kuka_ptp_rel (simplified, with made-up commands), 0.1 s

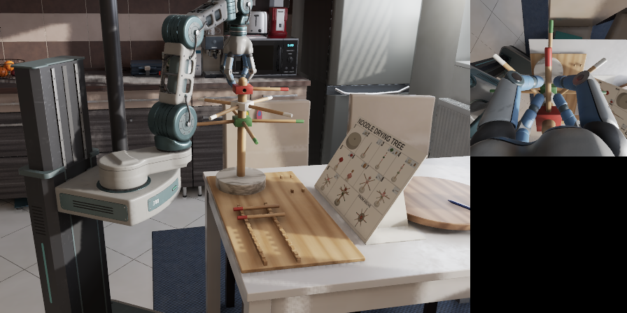R joints -54 -22 5 77 4 97 84, 227 463 1124, 0 0 -100, 98 -21 0, 33, tips 0 -26 157, 26 0 157, 0 26 157, -26 0 157. Torso joints 539. Base. Camera 816 -1086 1439, -34 88 -34, 93 36 1

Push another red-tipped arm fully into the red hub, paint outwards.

PTP_REL {A1 -0.21, A2 0.55, A3 0.26, A4 -1.84, A5 -1.01, A6 1.55, A7 0.43}
GRIP(33.4)
SET_index({index_x -0.1, index_y 0.0, index_z 1.0})
